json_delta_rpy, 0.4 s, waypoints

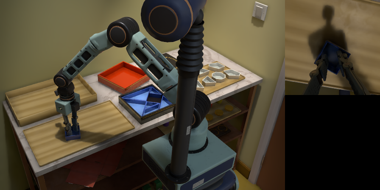R 475 303 859, 0 0 -100, 44 -90 0, 26. Base. Camera -622 629 1830, 69 -44 -58, -54 -84 1

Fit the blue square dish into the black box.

{"arm": {"position": {"x": 0.0, "y": 0.1, "z": -5.5}, "rotation": {"roll": 0.0, "pitch": 0.0, "yaw": 0.3}, "grip": 0.33}, "base": {"forward": -0.1, "left": -0.2, "turn_left": 0.0}}
